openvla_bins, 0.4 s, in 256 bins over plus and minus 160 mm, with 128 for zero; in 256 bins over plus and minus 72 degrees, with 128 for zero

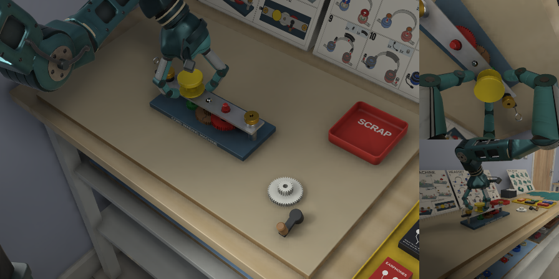R -35 -108 1224, 10 68 72, -92 -20 32, 60, tips 0 -38 144, 33 19 144, -33 19 144. Base. Camera 894, -9 -68 -72

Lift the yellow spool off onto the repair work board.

129 132 132 128 128 128 102 128 128 128 128 128 128 128 128 128 128 128 128
